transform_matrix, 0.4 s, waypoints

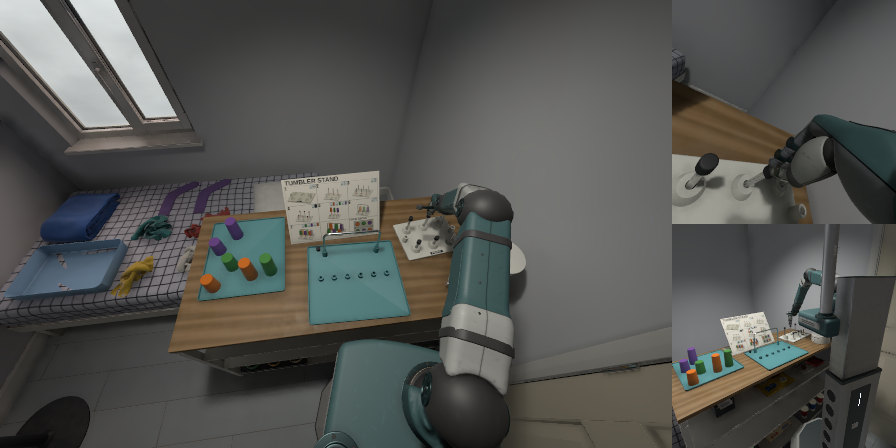R 779 -86 132, 9 -1 -100, 99 -14 9, 0, tips 15 41 124, 24 48 125, 7 48 125. Base. Camera 14 188 959, 60 12 -79, 20 -98 0
matrix: 0.144 0.986 0.087 0.779 0.990 -0.143 -0.009 -0.086 0.004 0.087 -0.996 0.132; gripper: 0.000; thumb: 0.015 0.041 0.124; index: 0.024 0.048 0.125; middle: 0.007 0.048 0.125
base: 0.000 0.000 0.000

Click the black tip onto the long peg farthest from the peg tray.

matrix: 0.201 0.976 0.086 0.802 0.980 -0.200 -0.015 -0.136 0.002 0.087 -0.996 0.164; thumb: 0.015 0.046 0.123; index: 0.023 0.048 0.125; middle: 0.007 0.048 0.124
